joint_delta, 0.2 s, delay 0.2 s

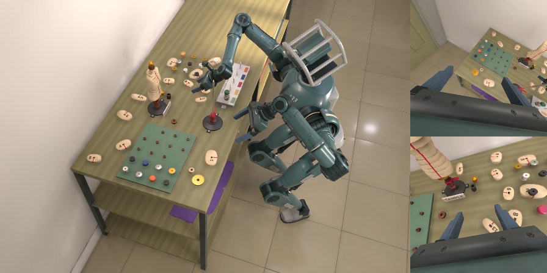R joints 122 51 -126 123 -125 81 107, 504 -287 129, 63 -37 -69, -51 -86 0, 71. L joints 151 64 -103 114 -80 82 42, 432 256 401, 73 -13 -67, -18 -98 0, 110. Torso joints 247. Base. Camera 742 1203 1585, -12 -61 -78, -98 19 0

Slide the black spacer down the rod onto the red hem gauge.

R400482528305463390400500 L499501499501499499501500 T501 B500500500
